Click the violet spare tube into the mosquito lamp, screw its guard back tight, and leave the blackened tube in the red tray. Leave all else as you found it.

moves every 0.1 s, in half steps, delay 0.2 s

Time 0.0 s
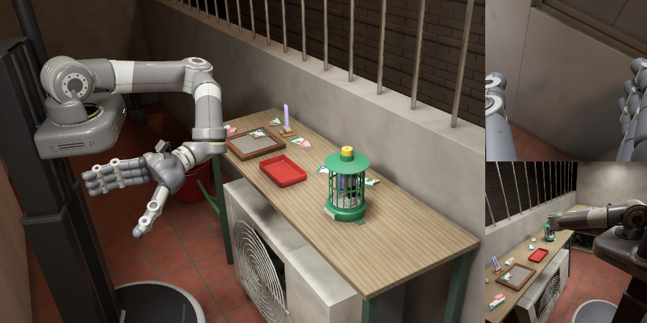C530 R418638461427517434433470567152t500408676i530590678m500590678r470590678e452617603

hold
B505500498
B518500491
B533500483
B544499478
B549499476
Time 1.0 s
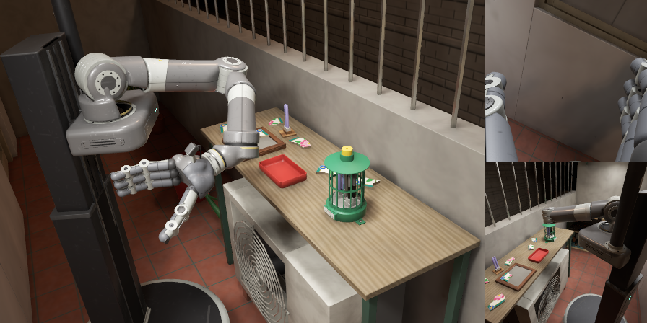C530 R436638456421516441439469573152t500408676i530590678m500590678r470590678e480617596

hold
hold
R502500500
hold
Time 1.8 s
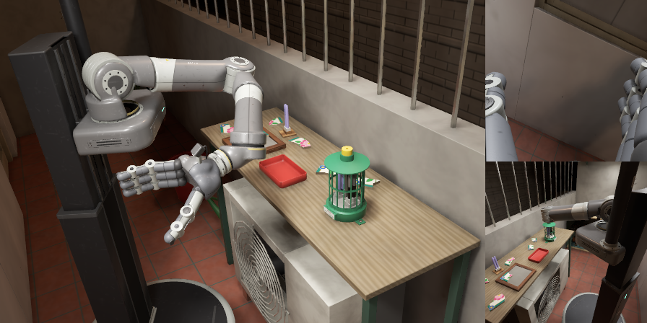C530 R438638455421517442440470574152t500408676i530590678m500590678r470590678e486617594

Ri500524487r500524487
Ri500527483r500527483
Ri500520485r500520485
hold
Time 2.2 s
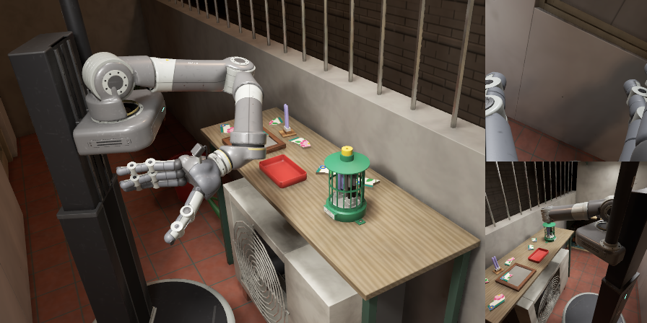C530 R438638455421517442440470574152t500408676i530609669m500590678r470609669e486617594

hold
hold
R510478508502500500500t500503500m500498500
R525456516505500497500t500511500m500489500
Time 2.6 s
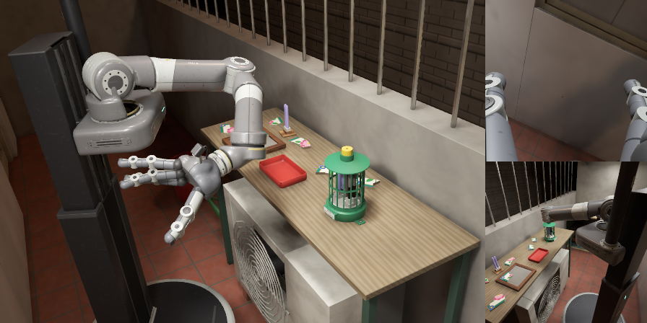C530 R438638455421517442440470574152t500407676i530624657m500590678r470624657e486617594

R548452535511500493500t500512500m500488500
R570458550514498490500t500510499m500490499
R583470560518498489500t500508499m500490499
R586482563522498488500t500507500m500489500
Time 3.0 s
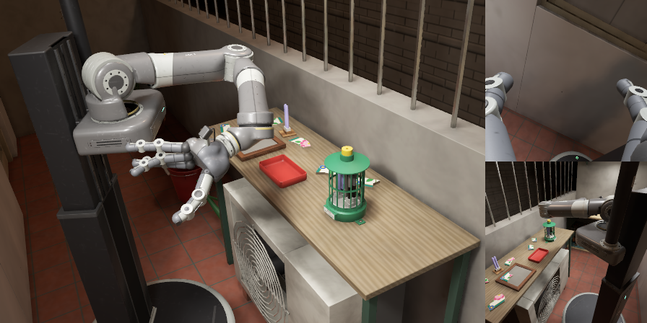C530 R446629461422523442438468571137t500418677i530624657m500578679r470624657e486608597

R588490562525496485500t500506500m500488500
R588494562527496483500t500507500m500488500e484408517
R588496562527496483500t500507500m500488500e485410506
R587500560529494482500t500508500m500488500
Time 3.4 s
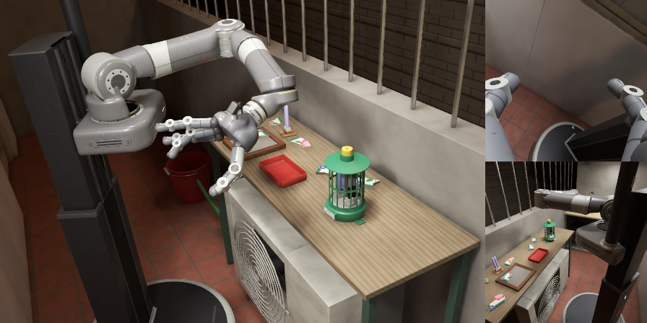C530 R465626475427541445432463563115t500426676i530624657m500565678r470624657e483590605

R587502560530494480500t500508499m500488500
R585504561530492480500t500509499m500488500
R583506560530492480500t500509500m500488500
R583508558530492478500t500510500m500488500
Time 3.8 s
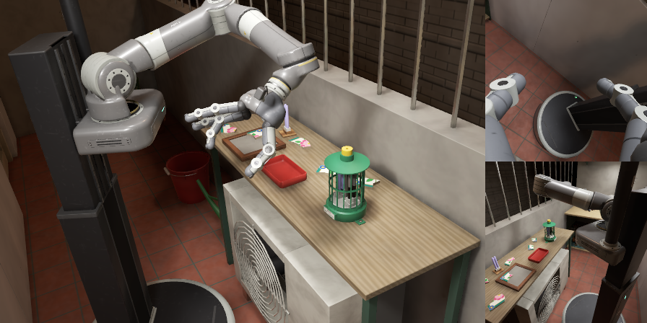C530 R485626489436561453424461551091t500435676i530624657m500550678r470624657e479572606

R582508556530490478500t500510500m500490500
R581510558529488476500t500510500m500495500
R581512558527488477500t500511500m500497500
R583512560527488477500t500512500m500498500
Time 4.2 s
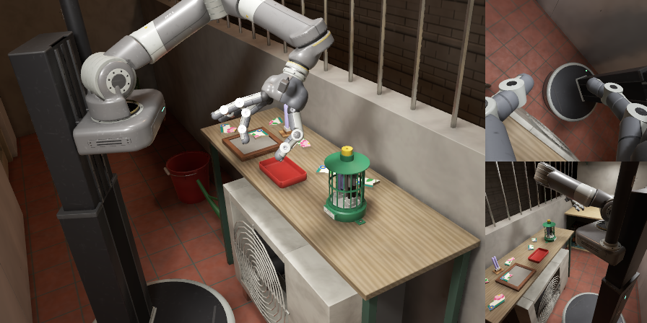C530 R503628502451579464414463537067t500446676i530624657m500537678r470624657e476559603

R585514559527488477500t500512500
R585516559525488475500t500503500i500500501m500493499r500500501
R584516561523488476500t500514497i500497503m500476493r500497503
R586516563523488476500t500502500i500500501m500499500r500500501
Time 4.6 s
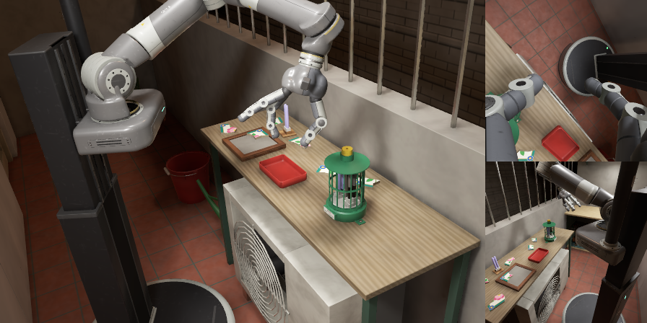C530 R522631516468592477406473522053t500459676i530624657m500535678r470624657e474551600

R585520561521488476500t500503500m500508502
R585524561519488479500t500499501
R585528561517488479500i500501499r500501499
R583534560515490480500
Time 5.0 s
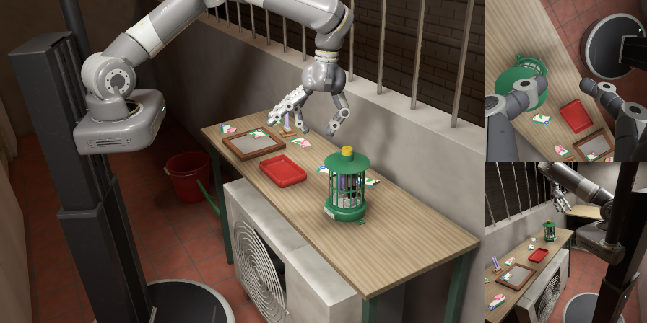C530 R541635529485598490401487510044t500463675i530624658m500531678r470624658e474548597

R573544552511492485500
R560550543507494488500
R537548526
R517540512503500495500
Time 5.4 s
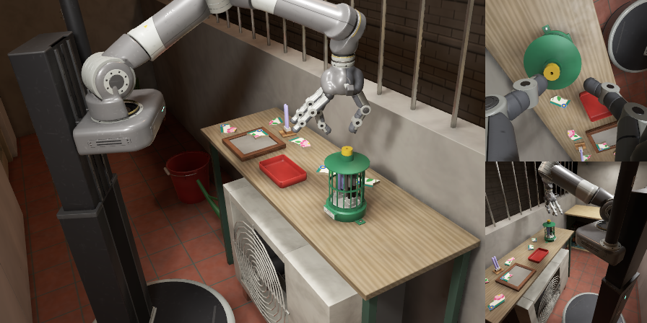C530 R558643542497600498400497502047t500463676i530624657m500534678r470624657e477552595

R505524505
hold
R500502500
hold
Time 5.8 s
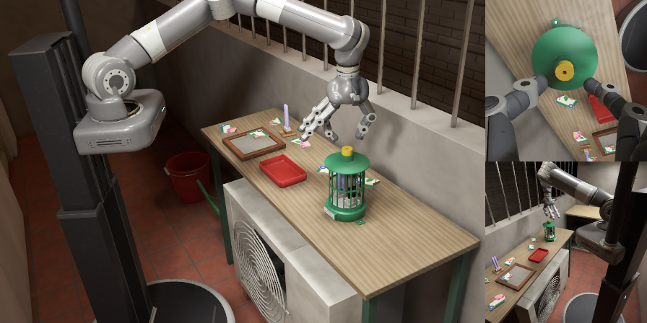C530 R562649545500600500400500502047t500463676i530624657m500534678r470624657e480557595

hold
hold
R502514501
R505528503
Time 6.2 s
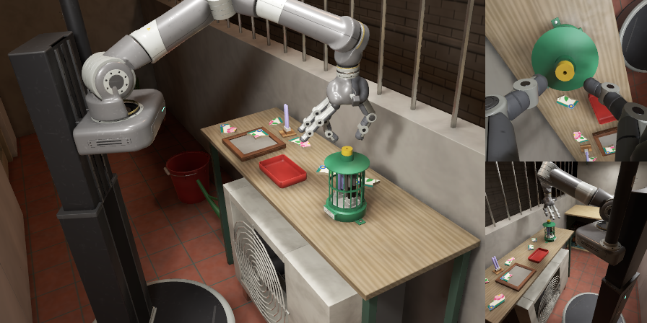C530 R562650545500600500400500502047t500463676i530624657m500534678r470625657e480557595

R504538501
R500538500
R498532500
R500524500t500504500m500495500
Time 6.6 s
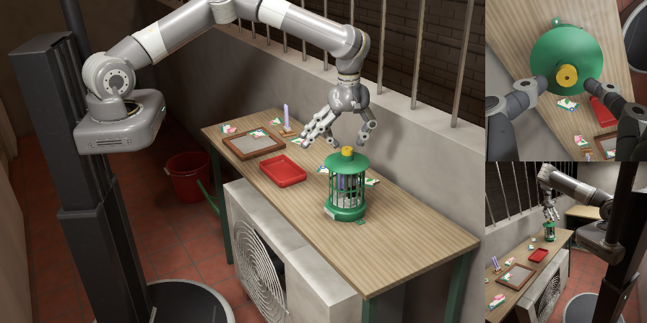C530 R563656545500600500400500502047t500463676i530625657m500534678r470625657e481560595

R500514500t500512500m500488500
Rm500488500
Rt500512500m500489500
Rt500505500m500500499
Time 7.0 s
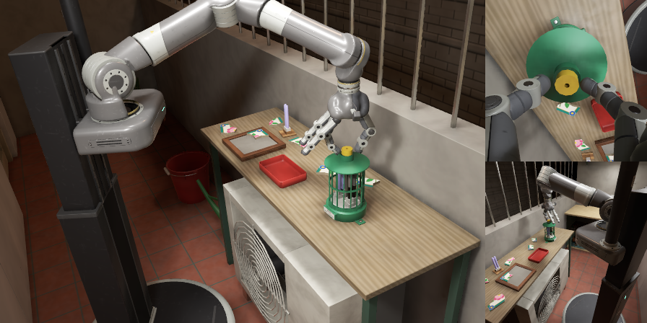C530 R563661545500600500400500502034t500470676i530625657m500527678r470625657e482563595

R502498500500496500500t500503499m500493498
R500500500500490500500t500510496i500495505m500481493r500495505
R500500500500474500500t500517493i500493506m500469487r500493506
R500498500500454500500t500519492i500493506m500466485r500493506
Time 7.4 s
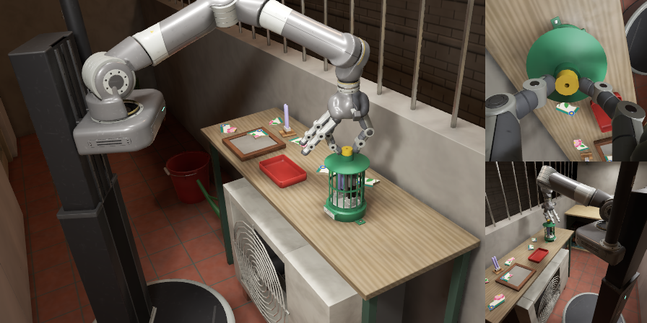C530 R563660545500600500400500500026t500475676i530624657m500524679r470624657e482563595

R500498500500428500500t500520492i500492506r500492506
R502498500500406500500i500492506r500492506
R502498500500398500500i500492506r500492506
R502498500500396500500i500492505r500492505e497470470
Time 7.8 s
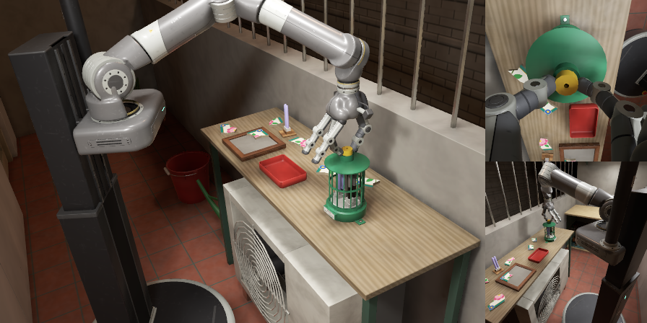C530 R562661545500600500410500457023t500476675i530615665m500522678r470615665e482559593

R502498500500396500500i500492505r500492505
R502498500500396500500
R502498500502396500500i500494504r500494504
R502498501502396501500
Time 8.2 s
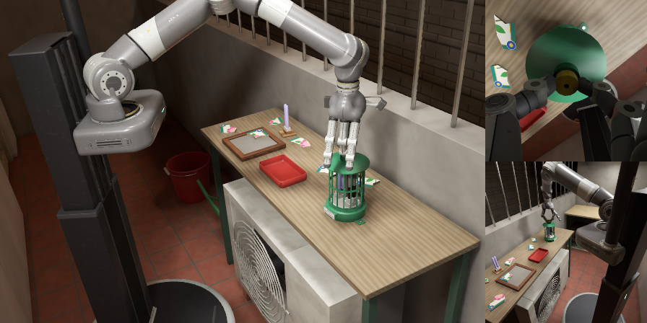C530 R562661545500600499469499405023t500476675i530605671m500522678r470605671e481552586

R502498501500396500500
R502498501500398500500i500500499r500500499e498480469
R502498501500398500500
R502498501502396500500i500500499r500500499
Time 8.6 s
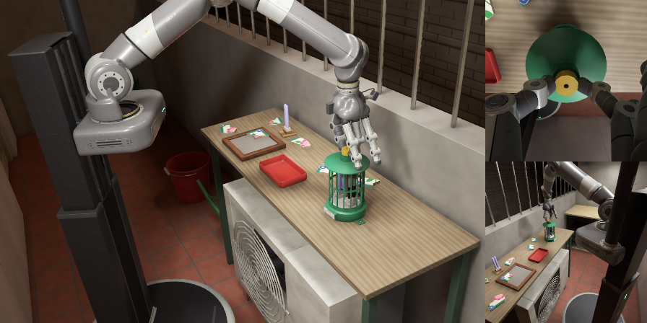C530 R562661545500600500547500412023t500476675i530601674m500522678r470601674e481545577

R502498501502396501500i500496502r500496502
R503498503500398502500i500494503r500494503
R503498503500398500500
R503498503502396500500
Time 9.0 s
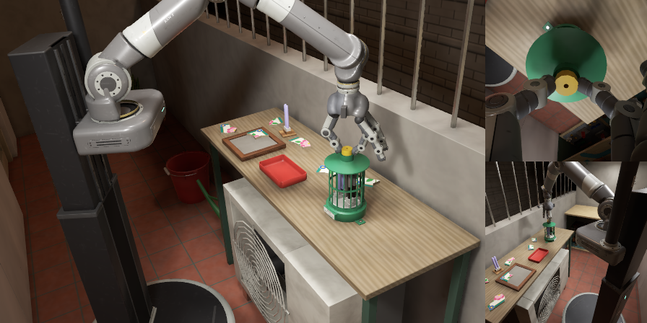C530 R562661545500600500596500472023t500476675i530599675m500522678r470599675e480542569

R501498504502396500500e498492468
R501498504500396500500
R501498504500396500500
R501498504500398502500
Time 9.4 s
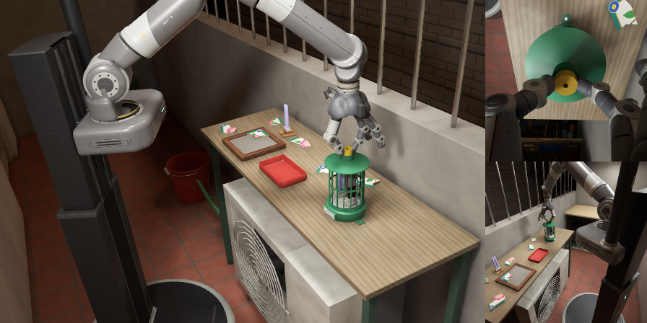C530 R562660545501600500587499550023t500475675i530595676m500522678r470595676e480539561

R500498502500398502500
R500498502500396500500
R500498502500396500500
R500498502500398500500
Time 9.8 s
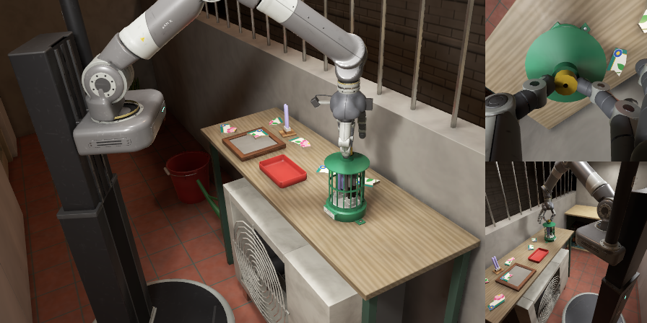C530 R562660545500600500525500597023t500475676i530595676m500521678r470595676e479538553

R500498502500398500500
R502498501500396500500
R502498501500396500500e500504475
R502496501500404500500
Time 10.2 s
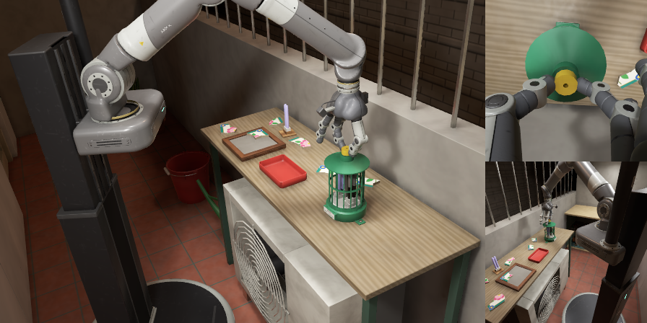C530 R562660545500600500448500585023t500475675i530595676m500522678r470595676e479538545

R502494501500442500500
R502492501500480500500
hold
hold
